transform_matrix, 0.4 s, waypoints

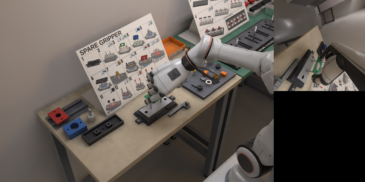R 500 63 90, 56 1 -83, -2 100 0, 50, tips 20 17 176, 21 114 178, 9 63 92, -15 60 81, -31 59 74. Base. Camera -169 690 942, 58 -46 -67, -65 -76 -4
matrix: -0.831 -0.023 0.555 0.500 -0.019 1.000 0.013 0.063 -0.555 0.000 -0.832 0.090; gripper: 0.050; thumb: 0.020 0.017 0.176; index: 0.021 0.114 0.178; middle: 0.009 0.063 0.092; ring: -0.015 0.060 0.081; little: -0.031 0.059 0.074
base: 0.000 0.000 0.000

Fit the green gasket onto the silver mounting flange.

matrix: -0.832 -0.021 0.555 0.499 -0.019 1.000 0.010 0.063 -0.555 -0.002 -0.832 0.078; gripper: 0.027; thumb: 0.021 0.026 0.176; index: 0.022 0.103 0.178; ring: -0.014 0.059 0.081; little: -0.030 0.059 0.075
